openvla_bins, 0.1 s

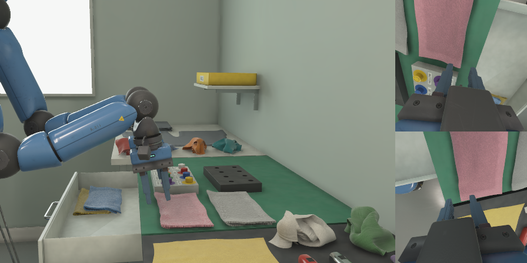R -97 158 962, 14 97 18, 97 -17 16, 35. L -132 128 1145, 14 97 18, -97 17 -16, 35. Base. Camera 1181, 1 -99 -15

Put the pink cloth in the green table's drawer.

128 128 128 128 128 128 96 128 128 128 128 128 128 94 128 128 128
